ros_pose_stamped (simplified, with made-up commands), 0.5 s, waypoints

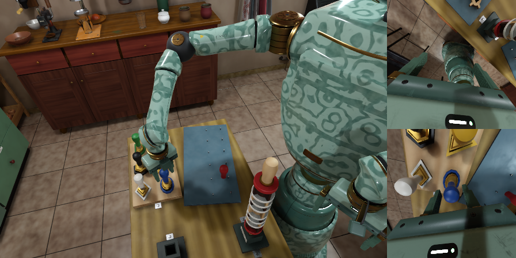R 491 -335 99, -1 -1 -100, -100 2 1, 50. L 282 157 220, 4 0 -100, 0 -100 0, 110. Base. Camera 687 140 810, -42 -58 -70, -78 63 -6
right_pose: {position: {x: 0.4915, y: -0.3347, z: 0.0990}, orientation: {x: 0.699, y: -0.716, z: -0.001, w: 0.005}}
right_gripper: {position: 0.0501}
left_pose: {position: {x: 0.2818, y: 0.1570, z: 0.2200}, orientation: {x: 1.000, y: 0.000, z: 0.018, w: 0.000}}
left_gripper: {position: 0.1100}
base: {forward: 0.0000, left: 0.0000, turn_left: 0.000}

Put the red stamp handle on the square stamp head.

right_pose: {position: {x: 0.4805, y: -0.3290, z: 0.1522}, orientation: {x: 0.698, y: -0.716, z: 0.000, w: 0.003}}
left_pose: {position: {x: 0.2817, y: 0.1569, z: 0.2200}, orientation: {x: 1.000, y: 0.000, z: 0.021, w: -0.003}}
base: {forward: 0.0003, left: -0.0002, turn_left: 0.001}
